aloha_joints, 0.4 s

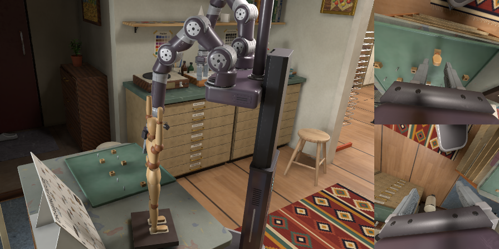R joints 20 3 36 121 0 20 -20, 306 -278 358, 0 0 -100, 0 100 0, 94. L joints 3 45 77 52 -95 10 148, 376 241 80, 11 17 -98, -83 55 0, 40. Torso joints 978. Base. Camera -294 1412 799, 35 -86 -39, -92 -39 4
[0.050, 0.779, 1.350, 0.905, -1.650, 0.168, 2.578, 0.42, 0.349, 0.055, 0.623, 2.117, 0.005, 0.345, -0.354, 1.00, 0.978, 0.000, 0.000, 0.000]

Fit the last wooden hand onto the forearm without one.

[0.055, 0.927, 1.336, 0.771, -1.646, 0.168, 2.576, 0.42, 0.350, 0.054, 0.623, 2.118, 0.006, 0.345, -0.355, 1.00, 0.978, 0.000, 0.000, 0.000]
